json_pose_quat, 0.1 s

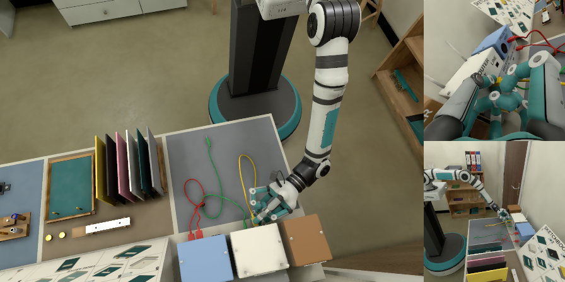R 784 -276 97, 49 -86 -14, -9 10 -99, 12, tips 0 -6 146, 26 -8 108, 9 17 149, -5 15 148, 20 6 93. Base. Camera 866 -400 927, -40 4 -91, 19 98 -4
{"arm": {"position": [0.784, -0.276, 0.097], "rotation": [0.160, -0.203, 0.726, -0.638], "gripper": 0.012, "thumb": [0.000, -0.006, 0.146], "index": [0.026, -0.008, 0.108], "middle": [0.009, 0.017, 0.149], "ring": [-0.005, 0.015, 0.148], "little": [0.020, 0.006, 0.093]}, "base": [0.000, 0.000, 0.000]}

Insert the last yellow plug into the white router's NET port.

{"arm": {"position": [0.786, -0.277, 0.097], "rotation": [0.161, -0.203, 0.725, -0.638], "gripper": 0.027, "thumb": [0.000, -0.017, 0.146], "index": [0.026, -0.008, 0.109], "middle": [0.013, 0.022, 0.149], "ring": [-0.010, 0.021, 0.148], "little": [0.020, 0.007, 0.093]}}
